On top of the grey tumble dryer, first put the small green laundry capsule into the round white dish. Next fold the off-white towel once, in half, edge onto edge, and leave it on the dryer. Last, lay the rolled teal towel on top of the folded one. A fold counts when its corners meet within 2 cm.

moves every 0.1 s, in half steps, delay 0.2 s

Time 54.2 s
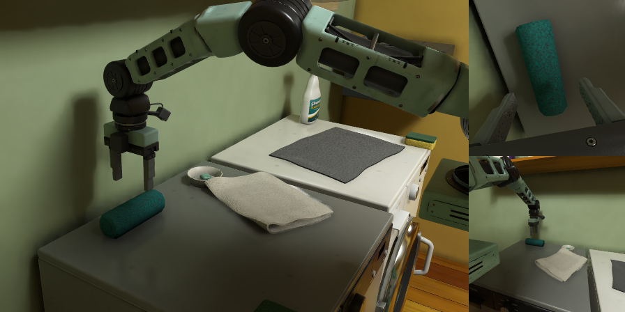C522 R451613482500600500586500448078e518522441

hold
R502516499
R502536499
R502558501
R502566501
R502570501
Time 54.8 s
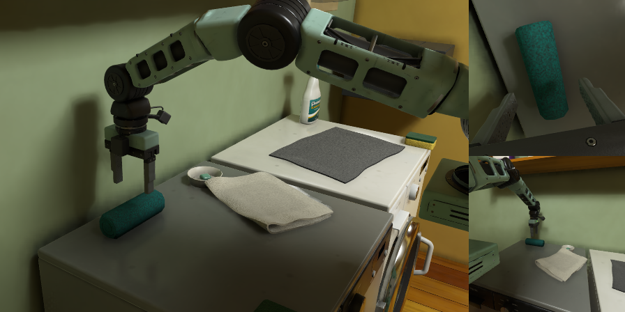C522 R451618482500600500586500448078e517526442

R502566499
R501554498
R501540498
R501520498
hold
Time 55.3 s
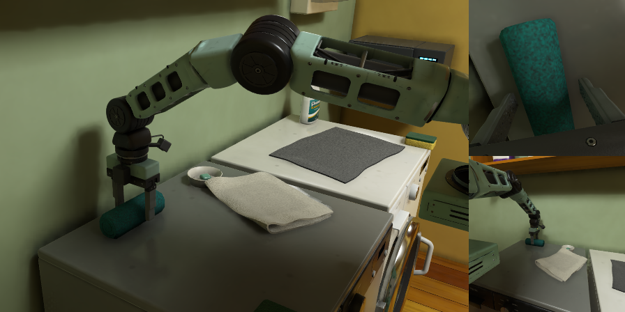C522 R451634482500600500586500448078e516536444

hold
R502498499500500500497
R502498501500500500497
hold
R501498498500500500497
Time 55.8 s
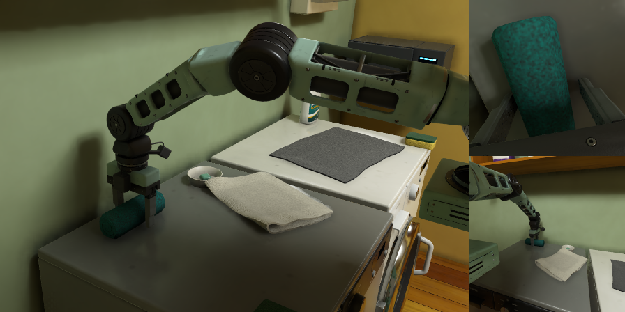C522 R451636482500600500586500448075e515537444

R501498498
R501498498500500500497
hold
R502498499500500500497
hold
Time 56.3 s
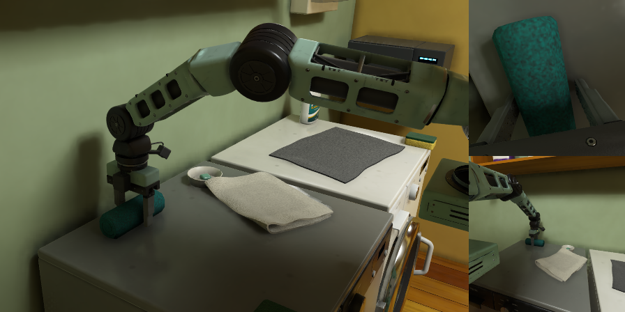C522 R451636483500600500586500448069e515537444

R502496499500500500497
hold
R501498498502500501497
hold
R501498498500500500497
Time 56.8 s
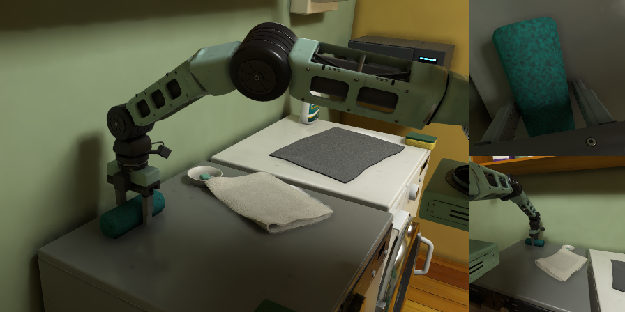C522 R451636483500600500586500448060e515537444

hold
R502498499500500500497
hold
R501498498500500500497
hold
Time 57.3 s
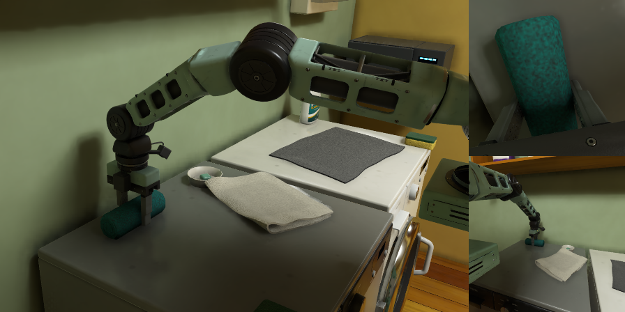C522 R451636482500600500586500448054e515536444

R500498500500500500497
hold
R502498499500500500497
R502498499
R502498499500500500497
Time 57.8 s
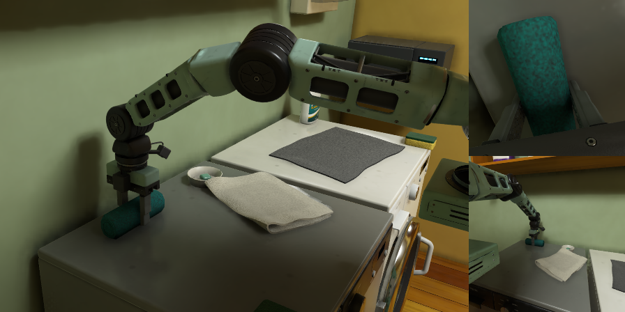C522 R451636483501600500586500448049e515537444

hold
R501498498500500500497
hold
R501498498500500500497
hold
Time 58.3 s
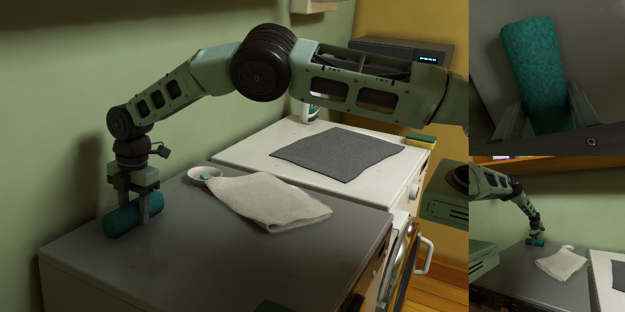C522 R451636483501600500586499448046e515537444

R502498499499500502497
R502498499499500502497
R502498499500500500497
R501498498500500500497
R501498498500500500497
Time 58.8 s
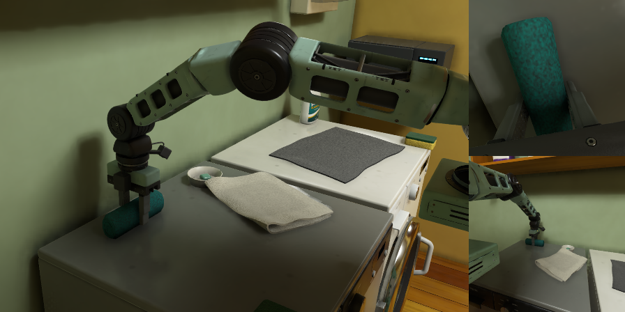C522 R451636482500600500586500448042e516536444

R500498500502500501497
R500498500502500501497
R502498499500500500497
R502498499500500500497
R502498499500500500497
R501498498500500500497
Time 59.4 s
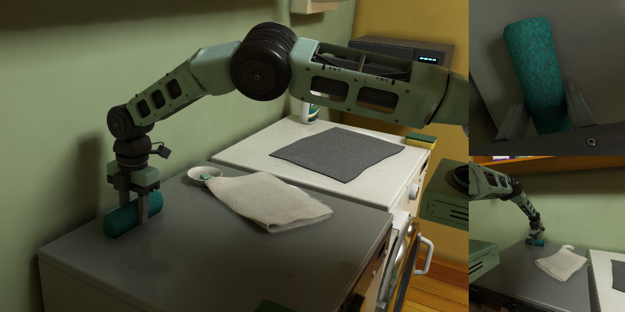C522 R451636483500600500586500449039e516536444

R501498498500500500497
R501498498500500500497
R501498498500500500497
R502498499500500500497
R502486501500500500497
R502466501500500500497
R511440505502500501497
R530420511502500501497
